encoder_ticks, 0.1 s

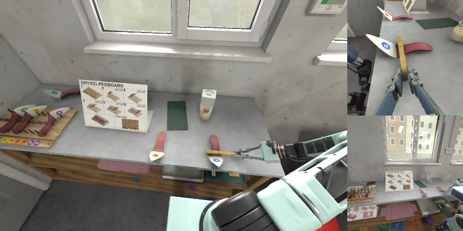R joints 61 69 13 89 28 65 8, 389 -176 30, 14 80 -58, 97 0 25, 13. Torso joints 408. Base. Head 6 49. Camera -2 143 762, 66 7 -75, 10 -99 0
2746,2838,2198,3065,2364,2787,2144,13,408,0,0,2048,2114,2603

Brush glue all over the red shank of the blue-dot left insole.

2750,2845,2191,3033,2356,2810,2148,9,408,0,0,2048,2112,2602
